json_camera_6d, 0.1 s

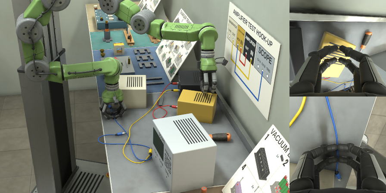R -143 94 1914, 0 87 49, -96 14 -26, 0, tips 18 -7 131, 18 6 131, -18 7 131, -18 -7 131. L 281 -26 1865, 4 98 22, 12 21 -97, 2, tips 18 11 144, 18 -7 145, -18 -9 144, -18 10 144. Base. Camera 1014, 0 -87 -49
{"right": {"position": [-0.143, 0.094, 1.914], "rotation": [0.296, 0.469, -0.832, -0.955, 0.145, -0.258], "gripper": 0.000, "thumb": [0.018, -0.007, 0.131], "index": [0.018, 0.006, 0.131], "middle": [-0.018, 0.007, 0.131], "ring": [-0.018, -0.007, 0.131]}, "left": {"position": [0.281, -0.026, 1.865], "rotation": [0.992, -0.065, 0.111, 0.122, 0.211, -0.970], "gripper": 0.002, "thumb": [0.018, 0.011, 0.144], "index": [0.018, -0.007, 0.145], "middle": [-0.018, -0.009, 0.144], "ring": [-0.018, 0.010, 0.144]}, "base": [0.000, 0.000, 0.000]}

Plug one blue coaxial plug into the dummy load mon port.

{"right": {"position": [-0.132, 0.109, 1.888], "rotation": [0.236, 0.479, -0.846, -0.972, 0.115, -0.206], "gripper": 0.000, "thumb": [0.018, 0.000, 0.126], "index": [0.018, -0.005, 0.124], "middle": [-0.018, -0.005, 0.124], "ring": [-0.018, 0.005, 0.124]}, "left": {"position": [0.281, -0.025, 1.865], "rotation": [0.992, -0.065, 0.111, 0.122, 0.211, -0.970], "gripper": 0.000, "thumb": [0.018, -0.014, 0.130], "index": [0.018, 0.025, 0.122], "middle": [-0.018, 0.024, 0.122], "ring": [-0.018, -0.023, 0.122]}, "base": [0.000, 0.000, 0.000]}
